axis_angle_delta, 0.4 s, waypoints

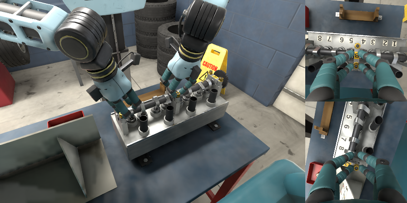R 470 -107 194, -8 28 -96, 96 27 0, 7, tips 19 -12 131, 19 11 131, -19 14 131, -19 -13 131. L 460 59 193, -29 -2 -96, -6 100 0, 6, tips 19 11 131, 19 -11 131, -19 -13 132, -19 14 131. Base. Camera 796 -202 509, -66 35 -66, 48 88 0

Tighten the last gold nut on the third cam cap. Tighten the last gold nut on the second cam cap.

right position: 0.2 0.0 0.0; rotation: -0.01 -0.02 -1.00 7.2; gripper: 0.0; thumb: 0.0 1.0 -0.5; index: 0.0 -1.7 -0.8; middle: 0.0 -1.7 -0.7; ring: 0.0 1.7 -0.8
left position: 0.0 0.2 0.0; rotation: 0.00 0.01 -1.00 7.3; gripper: 0.0; thumb: 0.0 -1.3 -0.7; index: 0.0 2.0 -1.1; middle: 0.0 2.3 -1.3; ring: 0.0 -2.2 -1.1
base: 0.0 0.0 0.0
